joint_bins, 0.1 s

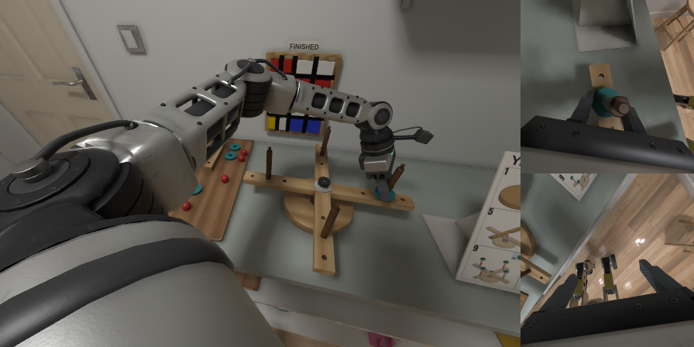R joints 115 50 -93 117 -68 97 -112, 363 -178 269, 0 0 -100, 0 -100 0, 110. L joints 95 31 -109 71 122 -53 132, 571 99 116, 12 -49 -86, -97 -24 0, 45. Torso joints 393. Base. Head 49 41. Camera 95 64 474, 49 57 -66, 76 -65 0

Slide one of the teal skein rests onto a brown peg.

128 128 128 128 128 128 128 255 127 128 128 128 128 129 128 82 128 128 128 128 128 128
